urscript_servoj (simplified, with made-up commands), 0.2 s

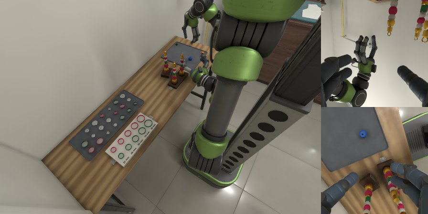R joints -6 -2 138 -15 -98 -163, 438 -212 1044, 1 1 -100, -95 32 0, 50, tips 0 -34 145, 12 33 147, -12 33 147. L joints -76 -37 125 -91 -68 2, 316 -40 1054, 66 -75 0, 75 66 0, 72, tips 0 45 146, 12 -44 146, -12 -43 147. Torso joints 683. Base. Camera 29 603 1629, 38 -42 -82, -82 -57 -8
right: servoj([-0.1022, -0.0380, 2.4065, -0.2683, -1.7037, -2.8374])
right: rq_move(153)
right: set_thumb([0.000, -0.034, 0.145])
right: set_index([0.012, 0.033, 0.147])
right: set_middle([-0.012, 0.033, 0.147])
left: servoj([-1.3330, -0.6478, 2.1870, -1.5820, -1.1858, 0.0355])
left: rq_move(110)
left: set_thumb([0.000, 0.045, 0.146])
left: set_index([0.012, -0.044, 0.146])
left: set_middle([-0.012, -0.043, 0.147])
set_torso([0.683])
set_base([0.000, 0.000, 0.0000])

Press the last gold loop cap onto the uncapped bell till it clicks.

halt
